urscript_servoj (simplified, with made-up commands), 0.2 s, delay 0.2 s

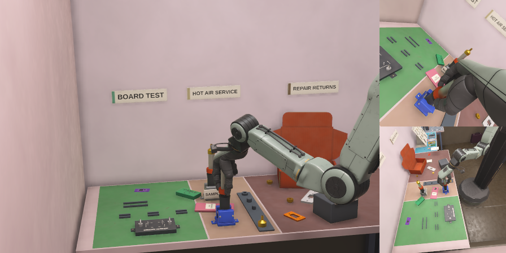R joints -17 16 96 -17 -79 27, 663 137 125, 0 0 -100, 98 -20 0, 31, tips 20 29 148, 31 79 150, 9 80 149, -13 51 68. Torso joints 745. Camera -679 993 733, 85 -46 -24, -48 -88 -2
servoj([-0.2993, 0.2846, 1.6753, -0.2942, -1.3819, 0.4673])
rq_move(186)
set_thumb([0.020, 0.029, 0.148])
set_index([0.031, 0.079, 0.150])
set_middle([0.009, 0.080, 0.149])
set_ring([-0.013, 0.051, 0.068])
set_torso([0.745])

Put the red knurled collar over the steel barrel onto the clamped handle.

servoj([-0.4092, 0.4010, 1.4966, -0.5926, -1.6261, 1.0901])
rq_move(218)
set_thumb([0.023, 0.048, 0.144])
set_index([0.029, 0.069, 0.147])
set_middle([0.008, 0.073, 0.147])
